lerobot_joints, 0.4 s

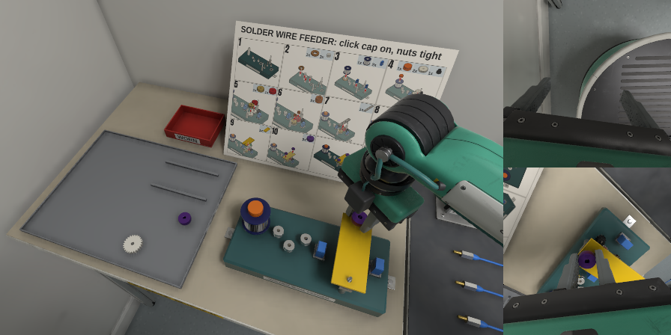R joints 75 59 -78 113 -98 92 -79, 527 -300 972, 0 0 -100, -74 -67 0, 26. L joints -32 8 -10 86 0 -44 1, 185 246 433, 16 -1 -99, -20 -98 -2, 110. Torso joints 664. Camera 261 -185 1434, 58 16 -80, 22 -97 -3
{"right_j1.pos": 75.1, "right_j2.pos": 59.0, "right_j3.pos": -78.1, "right_j4.pos": 113.2, "right_j5.pos": -97.6, "right_j6.pos": 92.1, "right_j7.pos": -79.2, "right_grip.pos": 23, "left_j1.pos": -32.3, "left_j2.pos": 8.4, "left_j3.pos": -9.9, "left_j4.pos": 85.9, "left_j5.pos": 0.2, "left_j6.pos": -43.6, "left_j7.pos": 1.3, "left_grip.pos": 100, "t1.pos": 664.4}

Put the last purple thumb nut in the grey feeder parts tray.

{"right_j1.pos": 77.2, "right_j2.pos": 59.3, "right_j3.pos": -80.4, "right_j4.pos": 113.4, "right_j5.pos": -96.6, "right_j6.pos": 91.1, "right_j7.pos": -132.8, "right_grip.pos": 0, "left_j1.pos": -32.4, "left_j2.pos": 8.4, "left_j3.pos": -9.9, "left_j4.pos": 86.0, "left_j5.pos": 0.2, "left_j6.pos": -43.7, "left_j7.pos": 1.3, "left_grip.pos": 100, "t1.pos": 663.7}
